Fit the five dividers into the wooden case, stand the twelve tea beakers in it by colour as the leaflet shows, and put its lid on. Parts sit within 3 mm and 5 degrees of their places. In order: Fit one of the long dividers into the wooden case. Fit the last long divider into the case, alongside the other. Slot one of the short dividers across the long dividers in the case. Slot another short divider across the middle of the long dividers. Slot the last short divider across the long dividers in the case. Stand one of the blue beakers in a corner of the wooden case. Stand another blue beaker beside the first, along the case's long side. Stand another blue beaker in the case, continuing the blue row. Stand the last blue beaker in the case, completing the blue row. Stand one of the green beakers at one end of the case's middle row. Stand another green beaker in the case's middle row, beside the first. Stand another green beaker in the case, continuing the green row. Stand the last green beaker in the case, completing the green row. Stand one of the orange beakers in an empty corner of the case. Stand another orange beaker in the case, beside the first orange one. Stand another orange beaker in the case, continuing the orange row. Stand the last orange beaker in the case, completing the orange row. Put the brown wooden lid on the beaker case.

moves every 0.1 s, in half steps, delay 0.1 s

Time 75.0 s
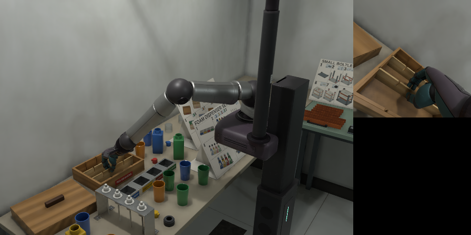C525 R421739618494599509425490565011t515534624i524560625m507560626r490540564l478540557e503626576

R509402505
R519378512500502500500r500500501l500500501
R531368522500504500500e537380530
R547372532500506500500l500499501
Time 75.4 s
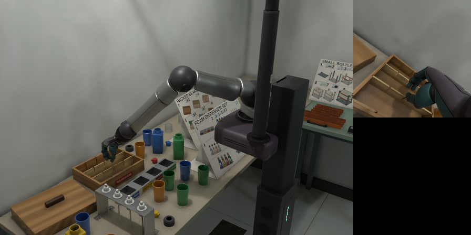C525 R423724619494599509425490565011t515534624i524560625m507560626r490540566l478540558e506614578

R559380540500508500500
R573392550500510500500
R583402558500512500500
R592414564500514500500
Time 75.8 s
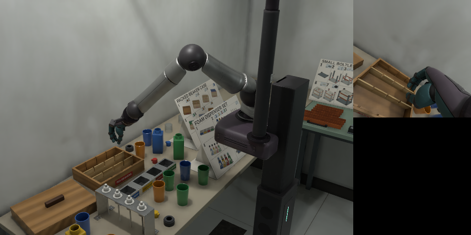C525 R433704626494599509428489569011t515534624i524560625m507560626r490540566l478539559e515595582

R599424568500516500500
R604434572501516498500
R608442573501518498500
R609450576500520500500e558446523
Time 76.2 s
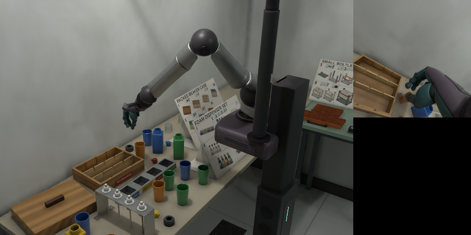C525 R449691638495599510434489575011t515534624i524560625m507560626r490540566l478539559e526582584

R611456576500522500500e556452523
R612462579500524500500e552458521
R614466581500526500500e547464518
R614472581500526500500e542470514
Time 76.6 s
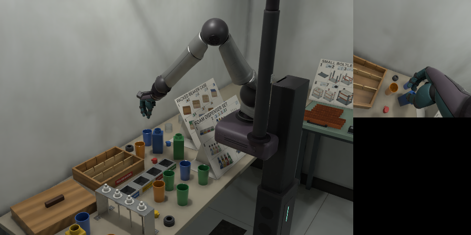C525 R467684651496599510445489583011t515534624i524560625m507560626r490540566l478539559e535573588

R616476582500528500500
R616478580500528500500
R616480580500528500500
R616484580500528500500
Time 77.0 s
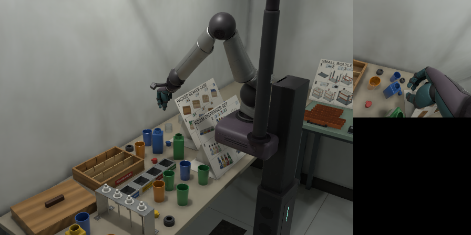C525 R486680665497599511458489590011t515534624i524560625m507560626r490540566l478539559e542568590

R616488582500530500500
R616490582500530500500
R615492584502530501500
R616494582502530501500
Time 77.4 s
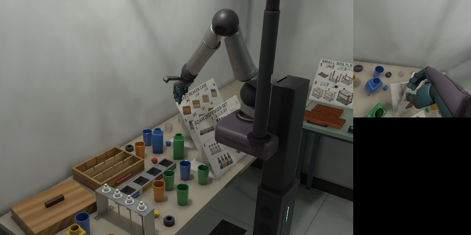C525 R505678679499599511474489596011t515534624i524560625m507560626r490540566l478539559e545566594

R618496582502532501500
R618496582500532500500
R618498582500532500500
R616500582500530500500
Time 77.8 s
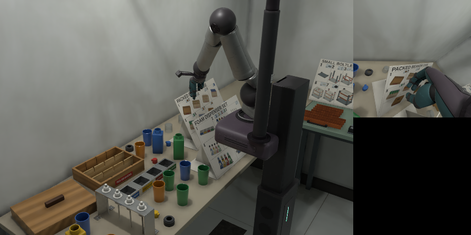C525 R524678692501599511492489599011t515534624i524560625m507560626r490540566l478539559e543566599

R616504582502530501500
R615506584502530501500
R618506582502530501500
R618508582502530501500
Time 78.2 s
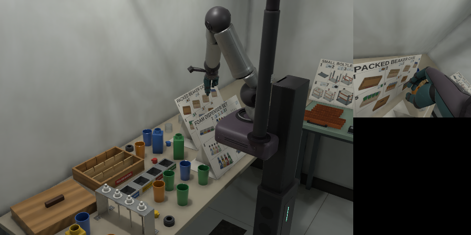C525 R543678706502599511510489599011t515534624i524560625m507560626r490540566l478539559e540566610

R618510582502528501500
R616514582500528500500
R616518582500528500500
R614520579502526501500
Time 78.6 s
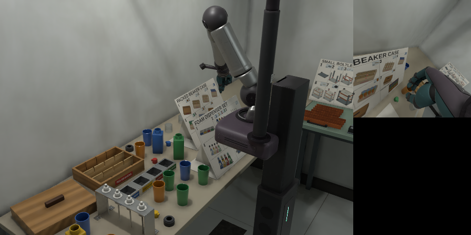C525 R563680720504599511526489596011t515534624i524560625m507560626r490540566l478539559e539568627

R614524579502526501500e510534609
R612530579502524501500
R613536577502524501500
R611542576502522501500
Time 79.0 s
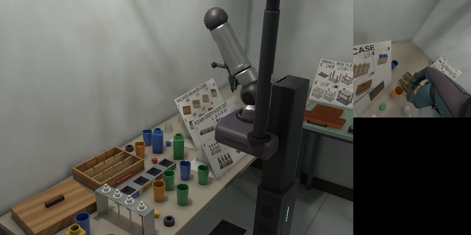C525 R581685734505599510540488591011t515534624i524560625m507560626r490540566l478539559e542573645

R610546574502520501500
R606554573500518500500
R603564570500516500500
R596576565500516500500
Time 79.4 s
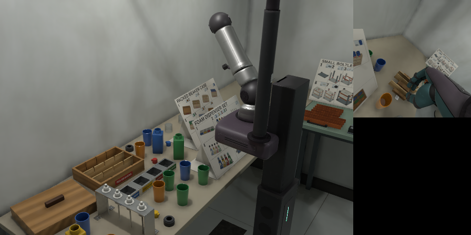C525 R600693747506599510550489586011t515534624i524560625m507560626r490540566l478539559e549581664

R587588559502514499500
R574600553502510499500
R562612543502508499500e491634581
R547614532e487634567
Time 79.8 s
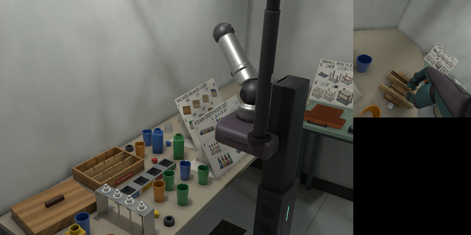C525 R614709757507599509557488582011t515534624i524560625m507560626r490540566l478539559e555596680

R530608519e479630552
R516588509502502501500e474604532
R507564504
R502538501
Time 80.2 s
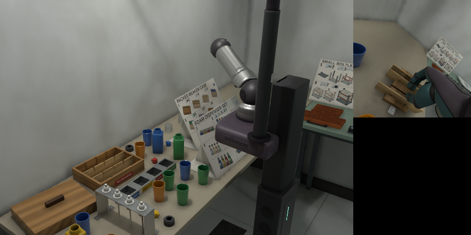C525 R619726761507599509558488580011t515534624i524560625m507560626r490540566l478539559e554616690

hold
R501504498
hold
hold
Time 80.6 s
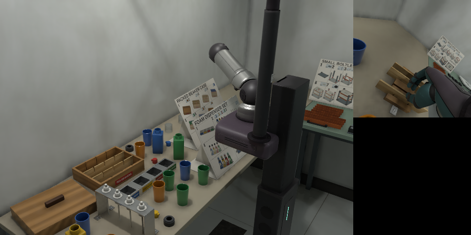C525 R620730761507599510559488580011t515534624i524560625m507560626r490540566l478539559e552622692

hold
hold
R497498495
hold
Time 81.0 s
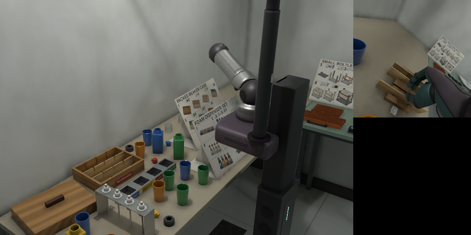C525 R620730761507599510558488580011t515534624i524560625m507560626r490540566l478539559e552622692

hold
hold
hold
R501514496
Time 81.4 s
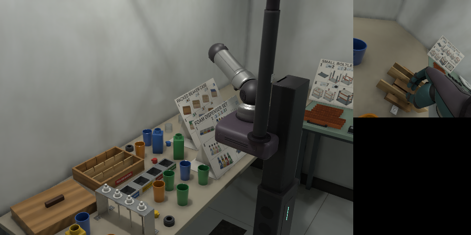C525 R619730761507599510558488580011t515534624i524560625m507560626r490540566l478539559e551622691

R501530498
R499544498
R501546498
R501540496
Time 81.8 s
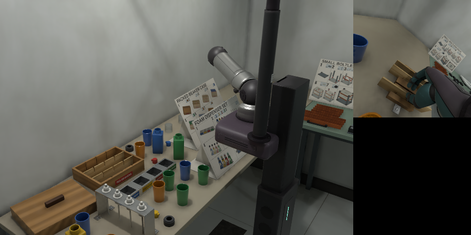C525 R619735761507599510558488580011t515534624i524560625m507560626r490540566l478539559e551626692

R501528496
R501514498
hold
hold
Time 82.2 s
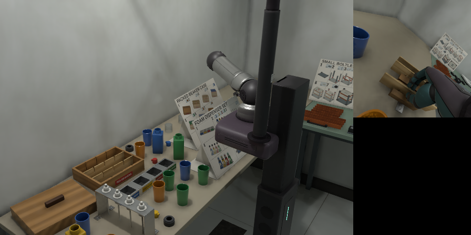C525 R619740761507599510558488580011t515534624i524560625m507560626r490540566l478539559e550633693

hold
Rt500504500i500495500m500494500
hold
Rt500504500i500495500m500494499
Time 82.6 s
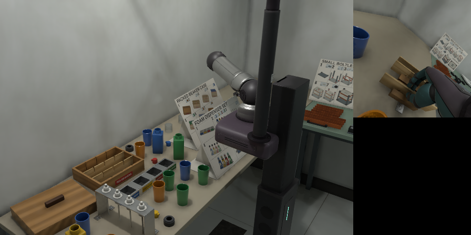C525 R619740761507599510558488580007t515536624i524558626m507557626r490540566l478539559e550633693

Rt500504500i500495500m500495499
Rt499500500i500497500m499499500
Rt500506498i499498499m499497499r500500499
Rt501512495i498496497m499495497r500500497l501500497
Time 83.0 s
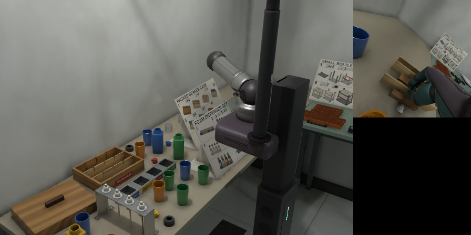C525 R619740761507599510558488580002t515537625i524554626m506554626r490540566l478539559e550633693

Rt502516494i498494497m499493496
Rr500500497
Ri499493497m500492496r500500497l501501498
Rr500500497l501501498
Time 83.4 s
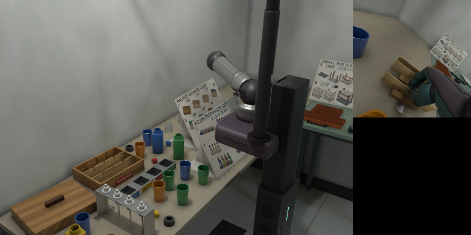C525 R619740761507599510558488580000t515539624i523554625m506553625r490540562l479539556e550633693

Rr500500497l500500498
R501496498t501514495i499494498r500500497l500500498
R501480498
R499456498r500501498l500501498
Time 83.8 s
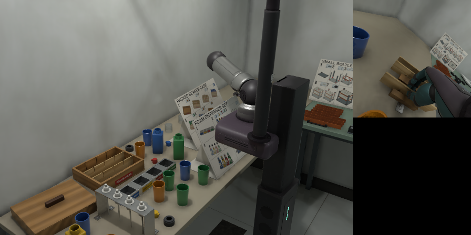C525 R619740761507599510558488580000t515539624i524554625m507553625r491540559l479540553e550633693

R499418496
R496386493e519382476
R488364490500498500500r499501499l500501499
R477358487500496500500
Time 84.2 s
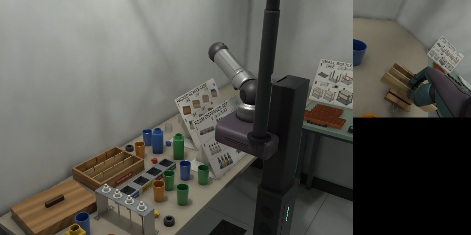C525 R619726761507599510559488580000t515539624i524554625m507553625r491541557l479541552e551621691

R460362480500492500500
R444372471500486500500r500502499
R425384464498482499500
R413394456498478499500
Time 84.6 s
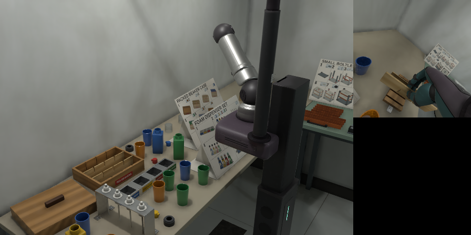C525 R612704758507599511554487583000t515539624i524554625m507553625r490542556l478542551e555597681

R402406451498474499500
R395416446500470500500
R387428444499466502500
R382438441499464502500
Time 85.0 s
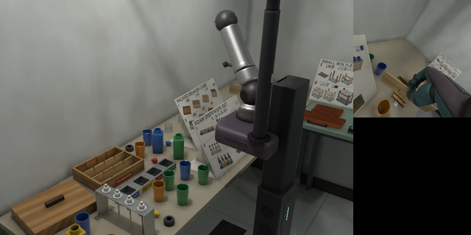C525 R595688750506599511541487590000t515539624i524554625m507553625r490543556l478542551e555579665

R380446440499460502500
R379454438499458502500e503452411
R379460438499454502500
R379466436498452501500
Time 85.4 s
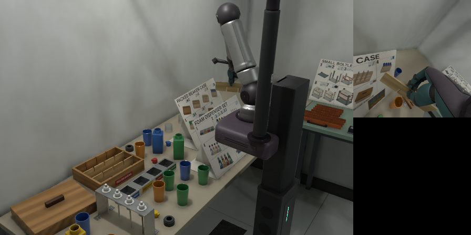C525 R574679740502599512519488597000t515539624i524554625m507553625r490543556l478542551e555569649

R382470434498450499500
R386474435500450500500
R387480436499450502500
R389484436499450502500e526482460
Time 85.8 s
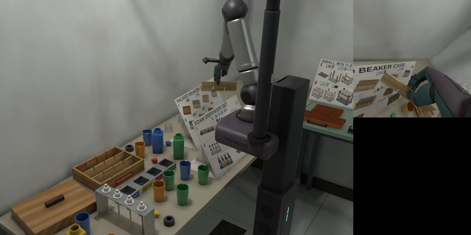C525 R554674730499599512491488599000t515539624i524554625m507553625r490543556l478542551e559562637

R393486438499450502500e526486468
R398488437499450502500e519490472
R400488437498450501500e515492477
R401490438498450501500
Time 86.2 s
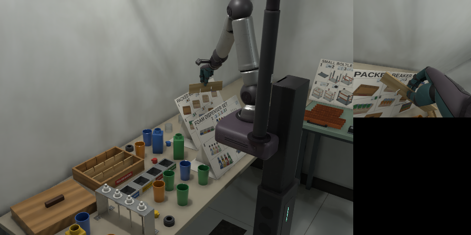C525 R536671719495599511463488592000t515539624i524554625m507553625r490543556l478542551e564560630

R403492438498450501500
R405494439499452502500
R406494437500452500500
R408496436500450500500
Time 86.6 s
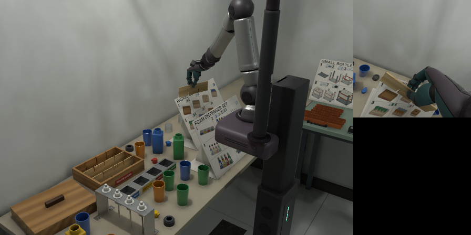C525 R519670709492599508438489578000t515539624i524554625m507553625r490543556l478542551e564559628

R408496436500450500500
R408496436499450502500
R409498434498450501500
R409498432498450501500
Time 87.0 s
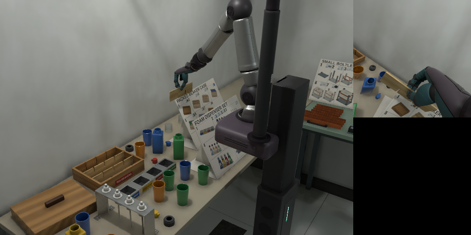C525 R503670698491599506418489557000t515539624i524554625m507553625r490543556l478542551e563559627

R412500431500450500500
R412502431500450500500
R412502429500452500500
R411504428498452501500
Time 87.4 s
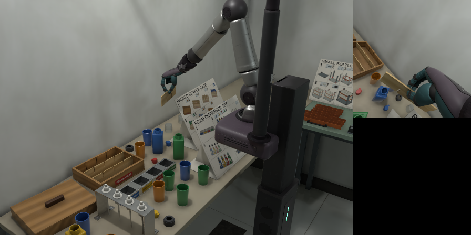C525 R487670686490599502405489531000t515539624i524554625m507553625r490543556l478542551e559561628

R410506424498450501500
R410508422499450502500
R408508421500450500500
R409510419500450500500
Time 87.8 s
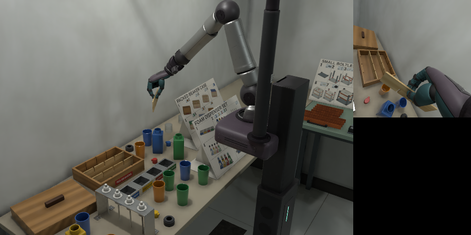C525 R472671674490599499401490502000t515539624i524554625m507553625r490543556l478542551e552563631

R408514417500452500500
R405518412498452501500
R404520409498452501500
R402524407498452501500
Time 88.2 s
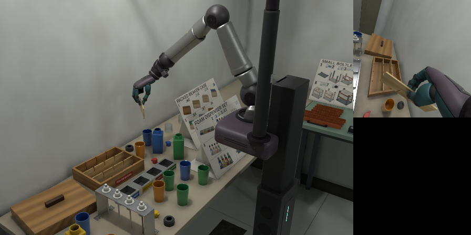C525 R455674659491599496404490474000t515539624i524554625m507553625r490543556l478542551e542568632

R401530404500452500500e422554509
R403536405500454500500
R405544406499458502500
R408550407499462502500
